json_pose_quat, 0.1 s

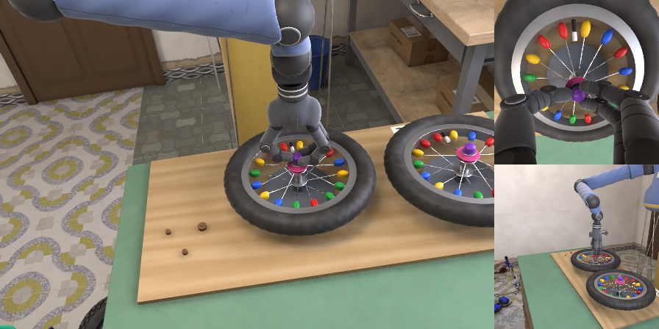R 645 -113 119, 1 0 -100, 28 96 0, 10, tips 0 -18 158, 15 13 160, -15 14 160. Camera 1359 -313 789, -74 9 -67, 22 97 -11
{"arm": {"position": [0.645, -0.113, 0.119], "rotation": [0.004, 0.141, 0.990, 0.000], "gripper": 0.010, "thumb": [0.000, -0.018, 0.158], "index": [0.015, 0.013, 0.160], "middle": [-0.015, 0.014, 0.160]}}

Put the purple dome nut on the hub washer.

{"arm": {"position": [0.644, -0.113, 0.119], "rotation": [0.003, 0.348, 0.938, 0.000], "gripper": 0.000, "thumb": [0.000, -0.015, 0.157], "index": [0.015, 0.010, 0.158], "middle": [-0.015, 0.009, 0.157]}}
